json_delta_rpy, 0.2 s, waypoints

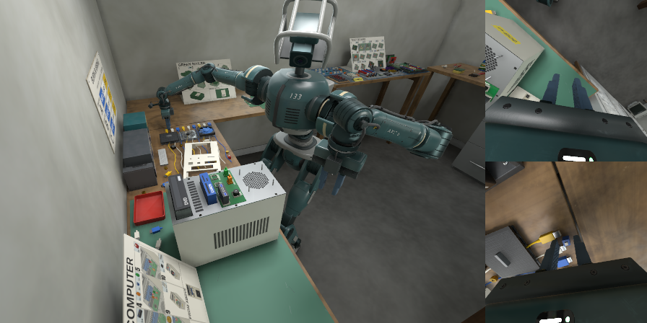R 305 -707 25, 0 1 -100, -52 -85 -1, 29. L 399 391 325, 0 0 -100, -14 99 0, 27. Base. Camera 892 563 759, -56 -57 -60, -72 69 2

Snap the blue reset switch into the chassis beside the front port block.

{"right": {"position": {"x": 0.0, "y": 0.1, "z": -5.9}, "rotation": {"roll": -0.1, "pitch": 0.3, "yaw": 0.0}, "grip": 0.06}, "left": {"position": {"x": 0.3, "y": -1.1, "z": 0.5}, "rotation": {"roll": 0.1, "pitch": 0.1, "yaw": 0.0}}, "base": {"forward": 0.0, "left": -0.2, "turn_left": 0.0}}
